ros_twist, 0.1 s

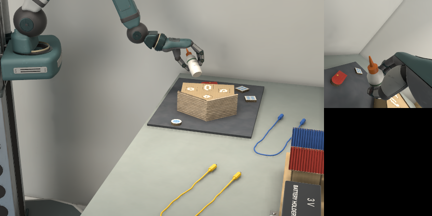R 635 -66 122, 51 -4 -86, 85 -17 51, 30, tips 15 23 124, 21 66 125, 4 70 125. Base. Camera 265 -1900 762, 13 91 -40, 99 -13 1

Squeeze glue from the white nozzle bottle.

twist: {linear: {x: -0.021, y: 0.108, z: -0.052}, angular: {x: 1.35, y: -0.07, z: -0.46}}
gripper: {position: 0.016}
thumb: {thumb_x: 0.000, thumb_y: 0.000, thumb_z: 0.000}
index: {index_x: 0.000, index_y: 0.000, index_z: 0.000}
middle: {middle_x: 0.000, middle_y: 0.000, middle_z: 0.000}
cmd_vel: {linear: {x: 0.000, y: 0.000}, angular: {z: 0.00}}
